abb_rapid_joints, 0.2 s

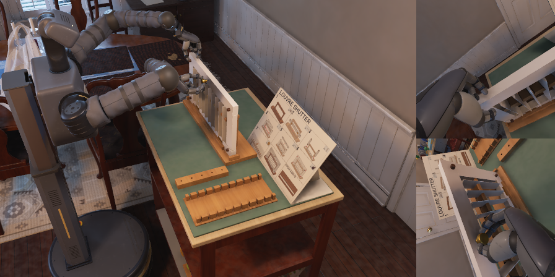R joints 106 4 -110 98 51 -100 -107, 606 -15 289, 100 -1 -3, -3 -64 -77, 17, tips 14 32 124, 24 63 125, 6 64 125, -10 43 56, -22 42 51. L joints 106 38 -91 91 72 -76 55, 636 163 319, 3 0 -100, -100 0 -3, 19, tips 15 -23 124, 15 -70 125, 6 -43 74, -10 -40 66, -21 -39 59. Torso joints 731. Base. Camera 47 -1435 1191, 30 72 -63, 92 -39 -1
T_ROB_R: MoveAbsJ [106.4,3.5,-110.2,97.6,51.1,-100.3,-106.9], vmax, fine, tool0;
T_ROB_R: g_MoveTo 16.9;
T_ROB_R: Set_thumb [14.3,31.5,124.1];
T_ROB_R: Set_index [23.8,63.4,125.1];
T_ROB_R: Set_middle [5.8,63.5,125.0];
T_ROB_R: Set_ring [-9.8,42.6,56.1];
T_ROB_R: Set_little [-21.8,41.5,51.2];
T_ROB_L: MoveAbsJ [106.1,38.0,-90.5,90.6,71.9,-76.2,55.1], vmax, fine, tool0;
T_ROB_L: g_MoveTo 18.6;
T_ROB_L: Set_thumb [15.2,-23.3,124.4];
T_ROB_L: Set_index [14.9,-70.2,125.3];
T_ROB_L: Set_middle [6.1,-43.4,74.5];
T_ROB_L: Set_ring [-10.0,-40.3,65.9];
T_ROB_L: Set_little [-21.5,-39.1,59.4];
Set_torso [730.9];
Set_base [0.0,0.0,0.0];

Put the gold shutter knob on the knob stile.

T_ROB_R: MoveAbsJ [106.3,3.4,-110.4,96.5,50.9,-99.6,-107.6], vmax, fine, tool0;
T_ROB_R: g_MoveTo 1.8;
T_ROB_R: Set_thumb [16.3,46.7,119.1];
T_ROB_R: Set_index [22.6,53.8,122.1];
T_ROB_R: Set_middle [5.8,57.3,122.8];
T_ROB_R: Set_ring [-9.9,42.4,56.0];
T_ROB_R: Set_little [-21.4,41.5,51.2];
T_ROB_L: MoveAbsJ [105.4,37.7,-91.0,89.9,72.4,-76.2,54.5], vmax, fine, tool0;
T_ROB_L: g_MoveTo 19.6;
T_ROB_L: Set_thumb [15.3,-23.6,124.8];
T_ROB_L: Set_index [14.3,-72.6,126.1];
T_ROB_L: Set_middle [6.1,-43.6,73.9];
T_ROB_L: Set_ring [-10.0,-40.3,66.0];
T_ROB_L: Set_little [-21.2,-39.1,59.5];
